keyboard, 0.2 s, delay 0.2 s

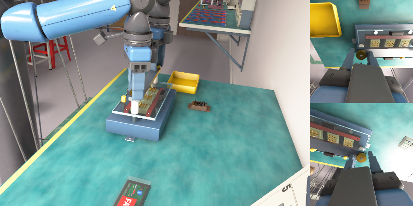R -30 296 644, 0 100 0, 25 0 -97, 42. L 23 297 862, 0 100 0, -42 0 -91, 42. Base. Camera 425, 3 45 89, 100 -6 0

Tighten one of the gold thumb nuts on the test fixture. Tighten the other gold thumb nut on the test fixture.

R> q7 x40 L> q7 x40
